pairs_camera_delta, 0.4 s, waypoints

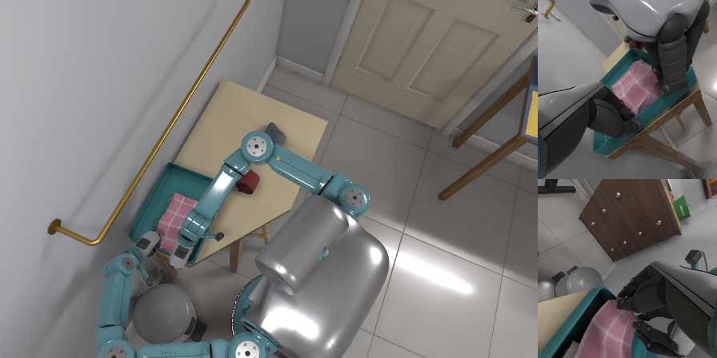R -294 256 1341, -27 16 95, -44 86 -27, 0, tips 14 39 126, 22 53 126, 4 53 125. L -381 228 1369, -5 31 95, -37 88 -30, 2, tips 15 -34 125, 21 -51 126, 4 -51 125. Base. Camera 2213, 10 -40 -91

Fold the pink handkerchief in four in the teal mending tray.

R: position x=+0 y=-1 z=-1 thumb thumb_x=+2 thumb_y=+16 thumb_z=-6 index index_x=-1 index_y=-10 index_z=-4 middle middle_x=+0 middle_y=-4 middle_z=-2 | L: position x=+0 y=+0 z=-3 rotation rx=+0.0 ry=+0.1 rz=+0.0 grip=+3 thumb thumb_x=+1 thumb_y=-4 thumb_z=-1 index index_x=+0 index_y=-12 index_z=+0 middle middle_x=+0 middle_y=-5 middle_z=+0 | base forward=+0 left=+0 turn_left=+0.0
